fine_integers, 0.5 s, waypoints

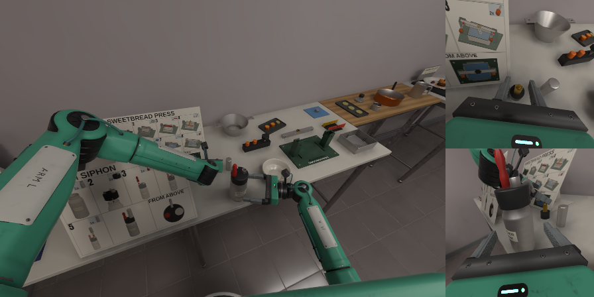R 538 -152 78, 29 94 -14, 95 -30 0, 103. L 694 -11 81, 79 -11 -60, -13 -99 0, 40. Base. Camera 138 -9 707, 71 -7 -70, -10 -100 0
53800,-15197,7778,-15481,-11425,-13434,10317,69446,-1075,8129,27547,-1850,13734,3956,0,0,0

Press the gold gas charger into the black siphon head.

55461,-9886,6911,-15507,-11419,-13439,10017,69939,-1099,5236,27506,-1853,13820,0,-5,-16,3
